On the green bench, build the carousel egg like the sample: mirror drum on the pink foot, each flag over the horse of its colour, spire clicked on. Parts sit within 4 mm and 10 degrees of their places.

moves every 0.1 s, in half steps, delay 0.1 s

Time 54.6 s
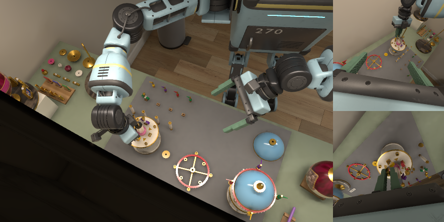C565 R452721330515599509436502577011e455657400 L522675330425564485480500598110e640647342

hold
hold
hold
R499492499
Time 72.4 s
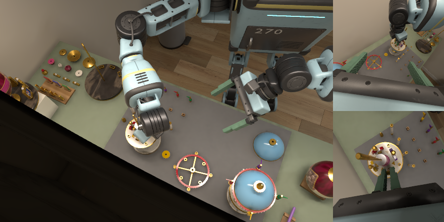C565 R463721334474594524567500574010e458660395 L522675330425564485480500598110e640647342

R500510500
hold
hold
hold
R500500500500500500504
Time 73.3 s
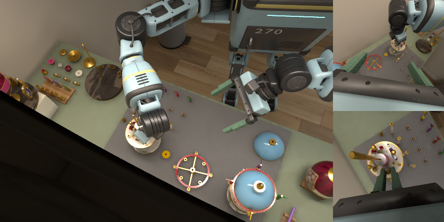C565 R463723334474594524567500574014e458660395 L522675330425564485480500598110e640647342

hold
hold
hold
hold
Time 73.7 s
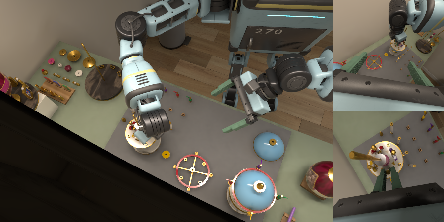C565 R463723334474594524567500574014e458660395 L522675330425564485480500598110e640647342

hold
hold
hold
R500500500500500500514
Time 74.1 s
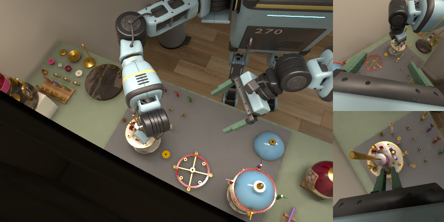C565 R463723334474594524567500574014e458660395 L522675330425564485480500598110e640647342

hold
hold
hold
R500490500e501488499
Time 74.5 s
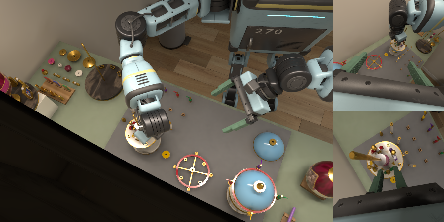C565 R463723334474594524567500574028e458660395 L522675330425564485480500598110e640647342

R504470498
R515452508499498501500
R529444534499494501500
R538456568500490500500
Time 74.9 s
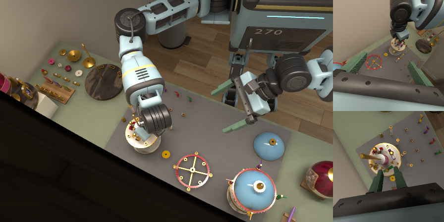C565 R465715335473594523566500575028e458657396 L522675330425564485480500598110e640647342

R540478600500484500500
R514494611500480500500
R462500603501478499500e460518609
R417504584501478499500e467524615
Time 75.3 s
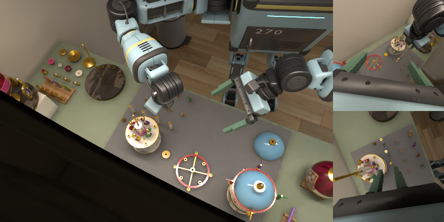C565 R470711356470594519556501583028e450657411 L522675330424564485480500598110e640647342

R391514563501478499500
R388534542501480499500
R403568529501480499500
R430588518500480500500
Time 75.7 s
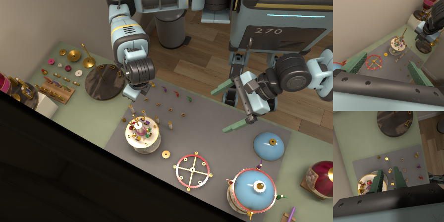C565 R448716368469594514542500591028e445664434 L522675330425564485480500598110e640647342

R458592511500484500500
R480582504499490501500
R493564502499494501500
R499542499
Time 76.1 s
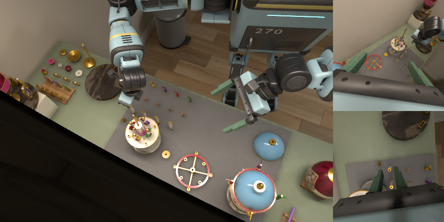C565 R440734370468594511533500595028e445668440 L522675330425564485480500598110e640647342

R499518499500500500500
R500504500
hold
hold
R500514500
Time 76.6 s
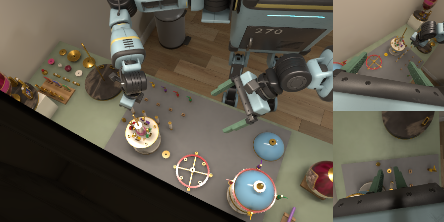C565 R439738370468594511532500595028e445669439 L522675330425564485480500598110e640647342

R499528499
R499536499
R500538500
R500534500
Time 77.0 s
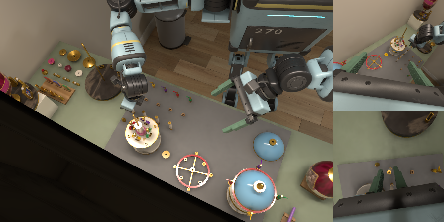C565 R439744370468594511532500595028e445669438 L522675330425564485480500598110e640647342

R500526500
R500514500
hold
hold
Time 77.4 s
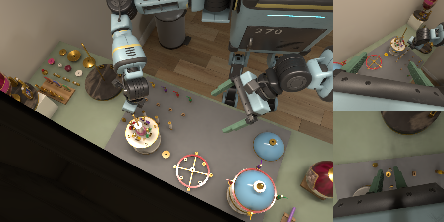C565 R439749370468594511532500595028e445670436 L522675330425564485480500598110e640647342

R500498500500500500480
hold
R500500500
hold
R500496500
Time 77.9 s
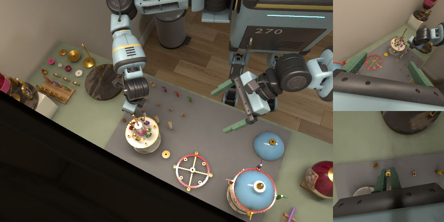C565 R439749370468594511532500595012e445670436 L522675330425564485480500598110e640647342

R500480500500500500496
R504458501
R525440508
R551430515
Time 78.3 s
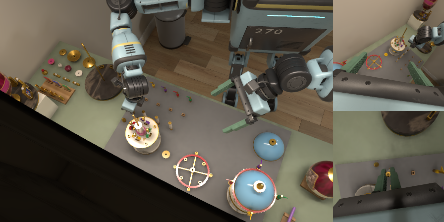C565 R440744370468594511532500595011e445670438 L522675330425564485480500598110e640647342

R577426515
R591426509
R585422479e500476449
R572418449e505462422
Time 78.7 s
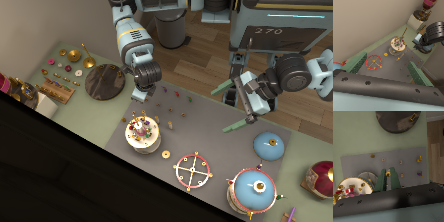C565 R454728373467594510532501595011e445668439 L522675330425564485480500598110e640647342

R555414423e514450403
R544418411e522448399
R535422403e531452399
R528428399e538456403
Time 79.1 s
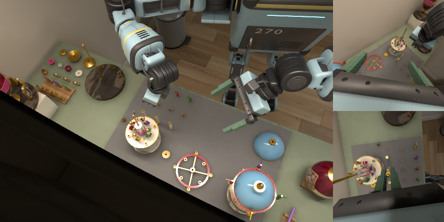C565 R467710358468594511532500595011e447658420 L522675330425564485480500598110e640647342

R516436391e545458407
R503454391e549464415
R478506411
R452554436
